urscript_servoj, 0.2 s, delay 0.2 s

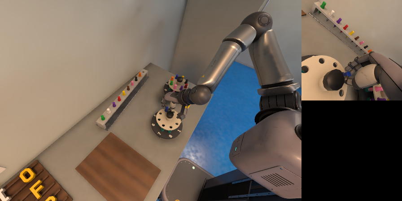R joints 132 30 49 135 -115 -67 118, 414 -44 110, 2 0 -100, 98 -18 2, 12, tips 13 27 105, 20 51 106, 5 52 106, -8 36 48. Torso joints 769. Base. Camera 304 323 630, 30 -54 -79, -82 -57 8
servoj([2.2981, 0.5223, 0.8553, 2.3614, -2.0078, -1.1671, 2.0670])
rq_move(219)
set_thumb([0.013, 0.027, 0.105])
set_index([0.020, 0.051, 0.106])
set_middle([0.005, 0.052, 0.106])
set_ring([-0.008, 0.036, 0.048])
set_torso([0.769])
set_base([0.000, 0.000, 0.0000])

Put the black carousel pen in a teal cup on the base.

servoj([2.3280, 0.5928, 0.8218, 2.2106, -1.9380, -1.0647, 1.8170])
rq_move(201)
set_thumb([0.013, 0.024, 0.105])
set_index([0.020, 0.055, 0.106])
set_middle([0.005, 0.055, 0.106])
set_ring([-0.008, 0.034, 0.053])
